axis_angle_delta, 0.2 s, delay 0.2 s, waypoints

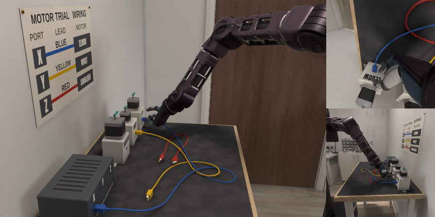R 238 -715 67, 30 -95 -6, 6 8 -99, 12, tips 13 22 104, 13 57 105, 6 36 63, -8 34 55, -18 33 50. Base. Camera 794 264 497, -51 -79 -34, -84 54 1

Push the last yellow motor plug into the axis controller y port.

position: -0.5 1.5 2.3; rotation: 0.63 -0.38 0.68 9.1; thumb: 0.0 0.0 0.0; index: 0.0 0.0 -0.1; middle: 0.0 0.0 0.0; ring: 0.0 0.0 0.0; little: 0.0 0.0 0.0
base: 0.0 0.0 0.0
